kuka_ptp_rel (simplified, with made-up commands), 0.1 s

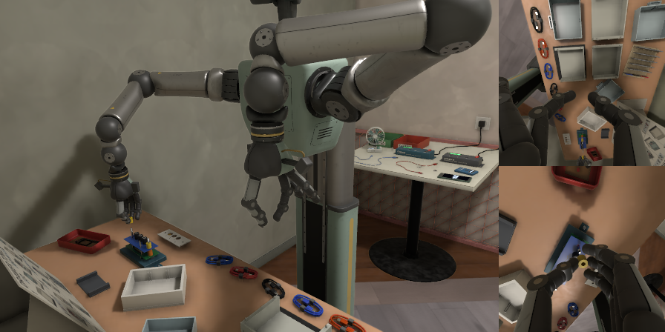R joints 99 51 -119 102 -74 1 -84, 481 -338 131, -8 -8 -99, -71 -69 12, 10, tips 0 -13 144, 23 10 145, 0 15 147, -23 9 146. L joints 144 60 -130 127 -82 23 -30, 414 324 345, 1 1 -100, 100 0 1, 18, tips 0 18 145, 23 -103 129, 0 -17 147, -23 -103 129. Torso joints 813. Base. Camera 814 805 645, -57 -76 -30, -79 61 -5

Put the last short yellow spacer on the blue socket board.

R: PTP_REL {A1 -0.18, A2 -0.07, A3 -0.08, A4 -0.12, A5 0.20, A6 -0.10, A7 -0.04}
R: GRIP(0.0)
L: PTP_REL {A1 -0.20, A2 0.05, A3 -0.08, A4 0.06, A5 0.15, A6 -0.24, A7 0.06}
L: GRIP(18.3)
SET_torso({t1 1.7})
